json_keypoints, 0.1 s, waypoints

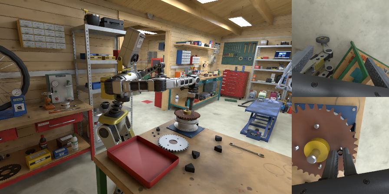R 548 26 148, 0 0 -100, 23 97 0, 12. L 241 437 213, 0 0 -100, 98 -19 0, 110. Base. Camera 503 -1074 500, -25 93 -26, 96 27 3
{"right": {"points": [548.2, 25.7, 267.6, 544.3, 10.3, 147.6, 551.7, 41.6, 147.6]}, "left": {"points": [241.8, 436.9, 332.6, 305.3, 424.3, 212.4, 177.7, 449.6, 212.8]}, "base": [0.0, 0.0, 0.000]}

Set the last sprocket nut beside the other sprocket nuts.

{"right": {"points": [546.4, 23.6, 274.5, 543.8, 14.0, 154.5, 548.5, 33.7, 154.5]}, "left": {"points": [242.2, 436.1, 332.7, 305.6, 423.5, 212.6, 178.1, 448.7, 212.9]}}
